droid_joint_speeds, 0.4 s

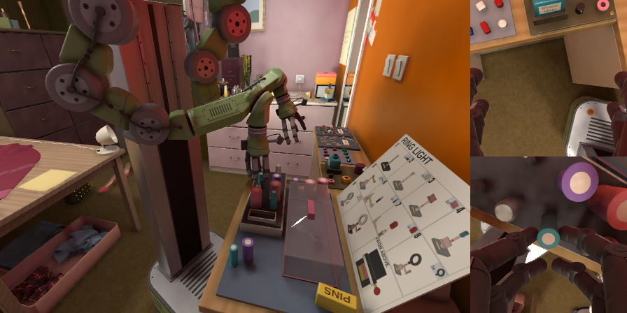R joints -55 -34 74 64 47 -130 138, 278 85 103, 0 0 -100, 81 -59 0, 18, tips 18 -17 146, 18 17 147, -18 10 144, -18 -10 144. L joints 66 -43 39 121 62 -123 85, 265 411 150, 40 12 -91, 21 -98 -4, 126, tips 18 74 147, 18 -74 147, -18 -74 147, -18 74 147. Torso joints 761. Base. Camera 640 -443 495, -58 68 -45, 77 64 -3

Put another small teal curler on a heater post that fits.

[0.00, 0.01, -0.01, 0.00, 0.00, 0.01, 0.00, 0.81, 0.000, -0.015, 0.003, 0.000, 0.018, 0.004, 0.000, 0.012, 0.001, 0.000, -0.012, 0.001, 0.00, 0.00, 0.00, 0.00, 0.00, 0.00, 0.00, 0.00, 0.000, 0.000, 0.000, 0.000, 0.000, 0.000, 0.000, 0.000, 0.000, 0.000, 0.000, 0.000, 0.000, 0.000, 0.000, 0.000]
